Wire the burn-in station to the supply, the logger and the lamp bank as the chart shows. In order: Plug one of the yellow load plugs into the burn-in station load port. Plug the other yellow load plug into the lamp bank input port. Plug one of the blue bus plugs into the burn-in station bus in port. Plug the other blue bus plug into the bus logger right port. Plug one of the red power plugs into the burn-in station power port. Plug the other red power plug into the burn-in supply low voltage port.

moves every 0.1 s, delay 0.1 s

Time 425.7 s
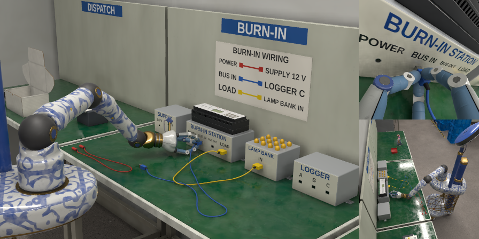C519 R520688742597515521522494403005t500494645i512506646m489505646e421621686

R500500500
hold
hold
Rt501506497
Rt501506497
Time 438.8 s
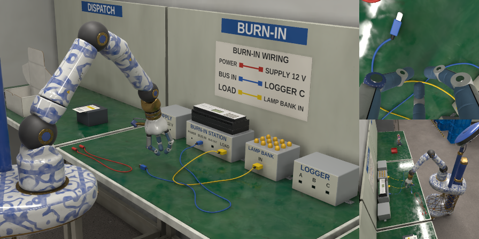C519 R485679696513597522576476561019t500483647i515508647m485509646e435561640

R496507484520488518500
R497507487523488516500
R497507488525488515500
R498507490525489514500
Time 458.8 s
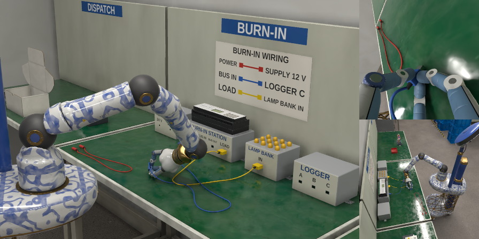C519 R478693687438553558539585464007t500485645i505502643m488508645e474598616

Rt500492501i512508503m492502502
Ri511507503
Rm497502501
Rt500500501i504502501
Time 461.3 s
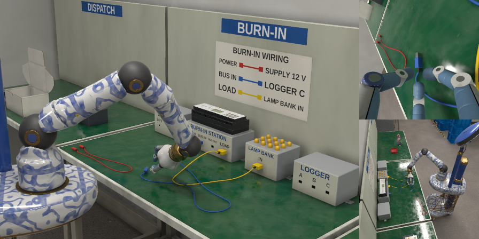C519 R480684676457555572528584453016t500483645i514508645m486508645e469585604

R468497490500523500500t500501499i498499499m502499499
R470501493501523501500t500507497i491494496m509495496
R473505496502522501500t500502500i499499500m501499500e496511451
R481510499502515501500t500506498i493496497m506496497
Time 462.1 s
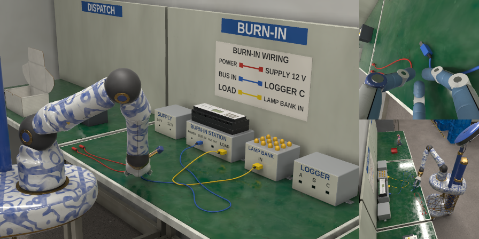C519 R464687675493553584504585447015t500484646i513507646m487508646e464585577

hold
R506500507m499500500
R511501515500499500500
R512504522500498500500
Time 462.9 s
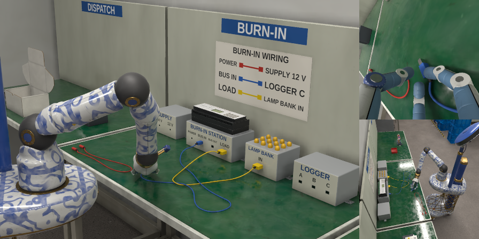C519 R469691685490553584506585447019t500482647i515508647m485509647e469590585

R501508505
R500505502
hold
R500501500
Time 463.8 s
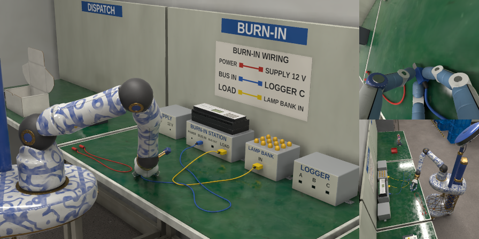C519 R470694687491553584506585447013t500486647i513506646m486506646e471594586

Rt500505500
Rt500505500i501503500
Rt500500499i499502500m501502500
Rt500505496i491497496m509497496
Rt500512493i483492491m517492491
Rt500516491i478489487m522490487
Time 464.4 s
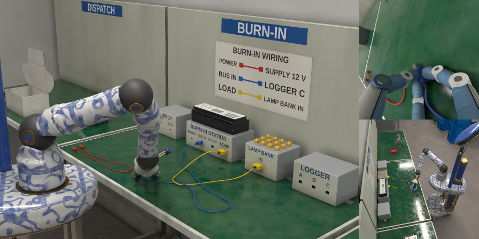C519 R470694687491553584506585447008t500491645i513505646m487505645e471594586

Rt500514492i479490487
R500499500
R500495500
R500489499
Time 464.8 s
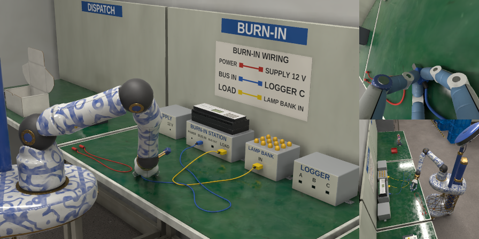C519 R470694688491553584506585447005t500493645i512504645m488504645e471594586

R500482499i479491487
R499477500
R499474501
R499476500t500511494
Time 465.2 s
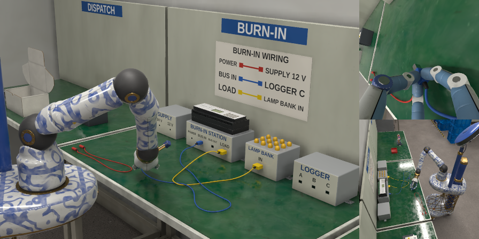C519 R470687687491553584506585447005t500494644i512505645m488504645e468587587

R500485500
hold
R500499500
Ri479491486m521492487
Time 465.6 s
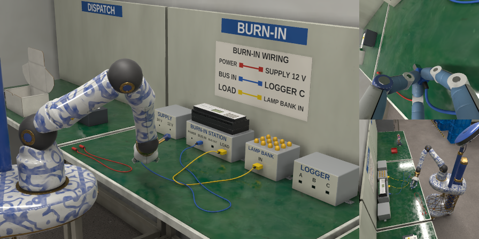C519 R470681687491553584506585447005t500494644i512505645m488504645e464581588

B500499500
B503494500
B508484500
B513471500
B518460500
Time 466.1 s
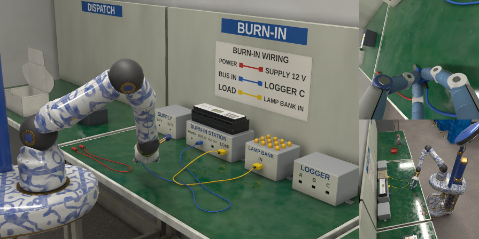C519 R472681685491553584506585447005t500494644i512505645m488504645e466581585

B522451500
Rt500510495i478491486m522493487 B524446500
B526442500
B526441500
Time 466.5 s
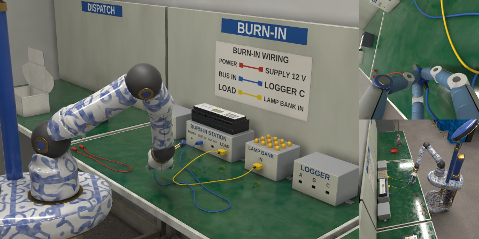C519 R485681668491553584506585447005t500494645i511505645m488504645e480581569

R501500500 B525443500
B523448500
B520456500
B516465500
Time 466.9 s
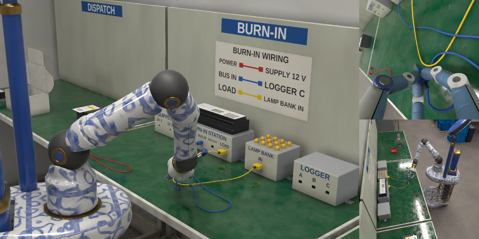C519 R502681648491553584506585447005t500494645i511505645m488505645e497581549

B511476500
B506488500
hold
Ri477491485m523494486
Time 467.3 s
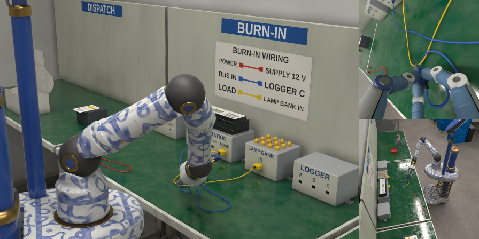C519 R510681639491553584505585447005t500494645i512505645m488505645e505581539

hold
hold
hold
R512494497496504500500
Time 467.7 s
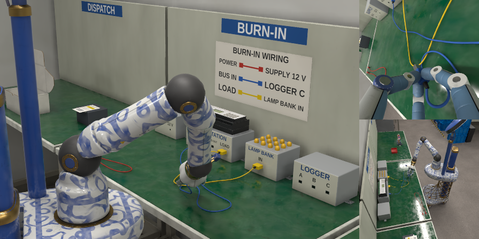C519 R510681639491553584506585447005t500494645i512505645m489505645e504581540

R525489494493508500500
R537485492490509497500
R546484490488508493500
R553484488487507489500t500508495i477492485
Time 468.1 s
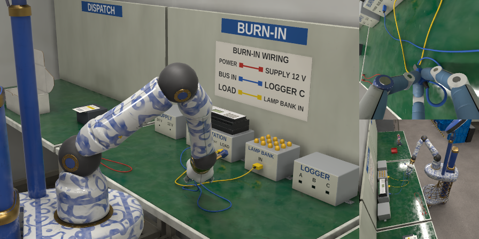C519 R519677637498561580502580440005t500494645i512505645m489505645e499573543

R556486487488505486500
R558489487488504483500
R558492487488504481500
R558495487488503479500
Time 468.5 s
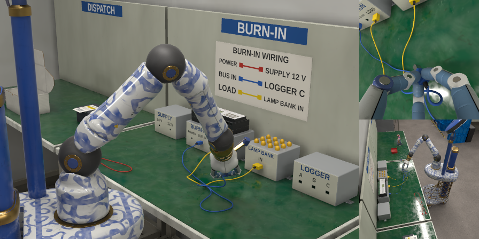C519 R543672630516572567510566426005t500494645i512505645m489505645e492565553

R557499488488502477500
R555503488488502476500
R553505488489503475500e534545451
R551505488490504474500e536556449
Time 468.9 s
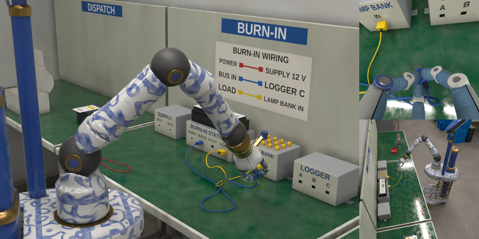C519 R565671626538574555524549416005t500494644i512505645m489505645e497569551

R549504490491504473500
R544507493492505472500
R540509493493505472500t500507496i476492484
R535510494493506473500
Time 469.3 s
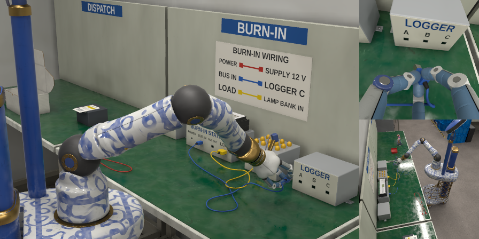C519 R588674620569561540534522408005t500494644i512505645m489505645e509590537

R531511496493507473500
R529512498494507473500m523494486
R528513498495507474500
R526514498496507478500t500513492i480490487m520490487
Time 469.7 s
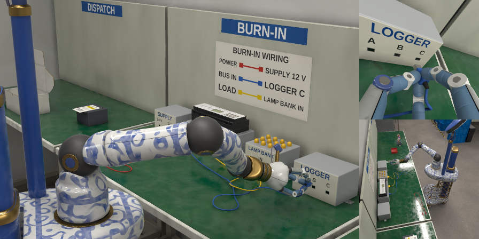C519 R603678617590534528529500404005t500494645i512505645m489505645e517610539

R523514500498506484500
R518512502499503491500
R514511502
R508506501
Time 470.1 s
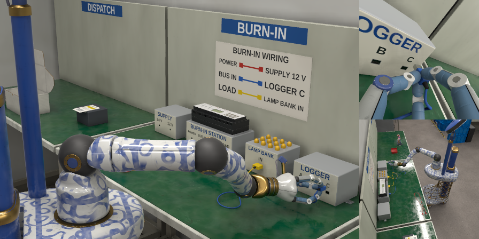C519 R613681617597513520521490403005t500494644i512505645m488504645e520625548

hold
hold
R499501500
hold
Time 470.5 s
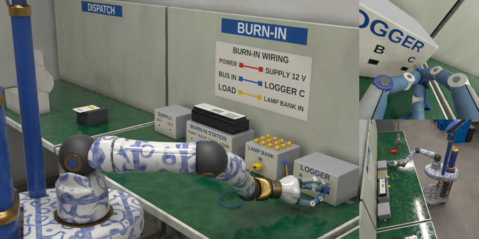C519 R616683617597512520521489403005t500494644i512505645m488504645e520627549

hold
R498503503
R497507505501500501500
R496509506501499501500
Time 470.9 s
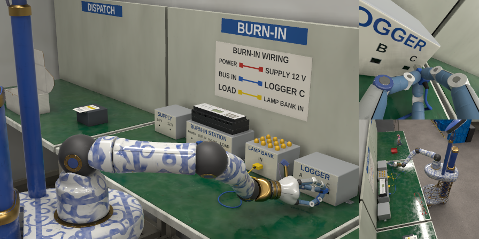C519 R615685618597512520521489403005t500494644i512505645m488504645e520627549

R497508505501499501500
R499506504501499501500
R500504504
hold
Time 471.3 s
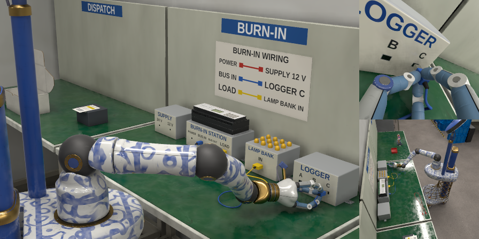C519 R614688620597513521522491403005t500494644i512505645m488504645e520630551

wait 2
R501500500
R503501500
R504501500
R503501499
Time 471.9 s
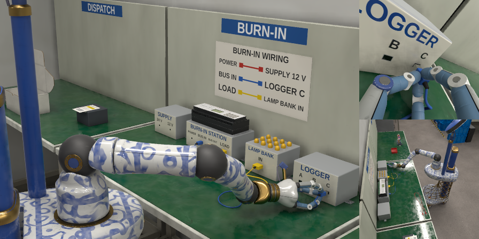C519 R615688621597513521522491403005t500494644i512505645m488504645e520630551

R502501500
R502500500
R502500501
R502500501
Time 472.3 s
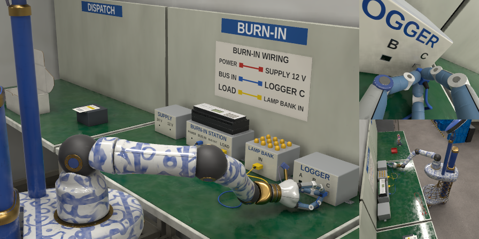C519 R616689621597514521522491403005t500494644i512505645m488504645e520631552

R503500502501499500500
R503500502
R503500502
R504501503500499500500
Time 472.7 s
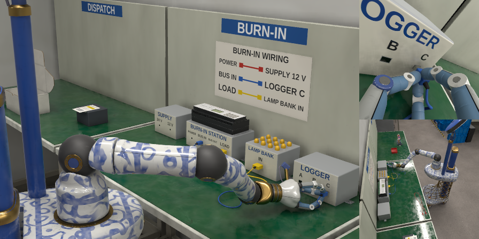C519 R616689621597513522523492403004t500495644i512505645m488504645e520631552

R505501503
R500500500500500500500
hold
hold
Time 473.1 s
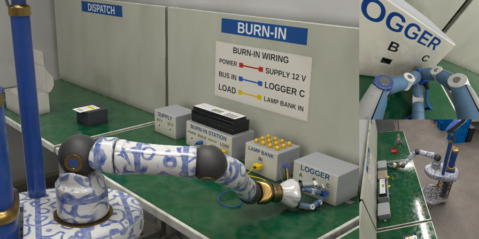C519 R617689622596514523524492403004t500495644i511506645m488504645e520631552

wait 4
R502500500
R503500501
R504500503500499500500
R505500504
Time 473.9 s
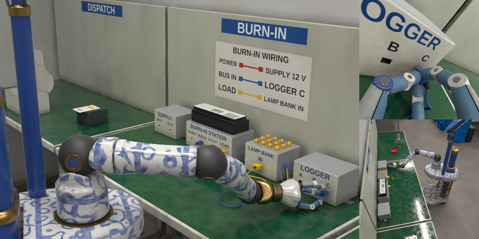C519 R617689622596514522524492403004t500495644i511506645m488504645e520631553

R506500504
R507500504
R507500504
R508500504
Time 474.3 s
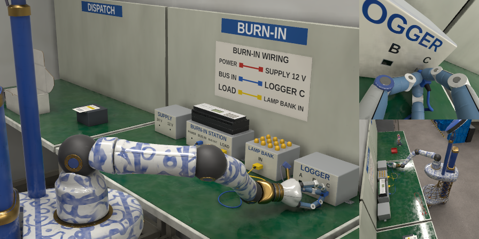C519 R617689623596514523524492403002t500498642i511506645m488504645e520631553

R509500504t500507496
R501501500500500500500
R501501498
hold
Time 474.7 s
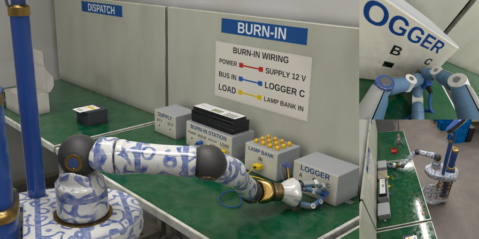C519 R618689623596514523524492403001t500499641i511505645m488504645e520631554

hold
hold
hold
R502500499
hold
hold
R500500500
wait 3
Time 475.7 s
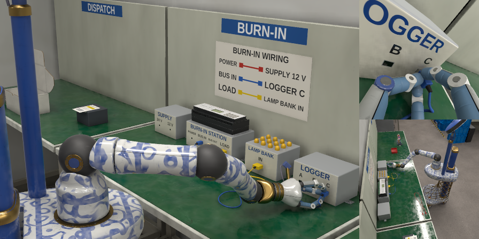C519 R618689623596514523525491403001t500499641i512504645m488503645e520631554

Rt500506497i481491489m519493489
Rt500497500i489496494m511497494
Rt500486504i501503499m500504499
Rt500481505i506506501m494507501
Rt500482505i507507502m493508502
Rt500491502i506505502m493508501
Ri503502501m494508501
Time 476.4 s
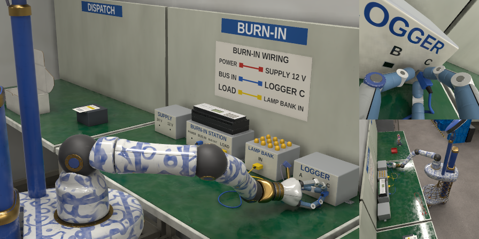C519 R618688623596514523525491403018t500483646i516509646m486506646e520631554

Rm494507501
R501502499t500496502m493506501
R501502498500499500500
R502502498499499501500t500495502m493504501
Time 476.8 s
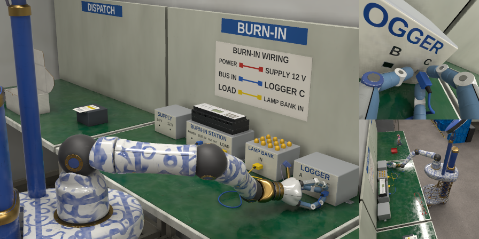C519 R617688623596515523524491403024t500481646i518511647m484511646e520631554

R502501499498500502500m493503501
R502501500498500502500
R501501500498500503500t500496502m495501501
R500501499497499503500m496500501
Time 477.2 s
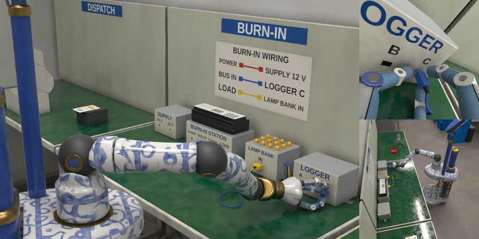C519 R618688623596518523525490404028t500480646i518511647m480514647e520629553

R498501496498495503500t500495502m497499501
R495501493500490502500m498499501
R493501490501487502500t500499500m499499501
R491501489500485503500t500503499m499500501
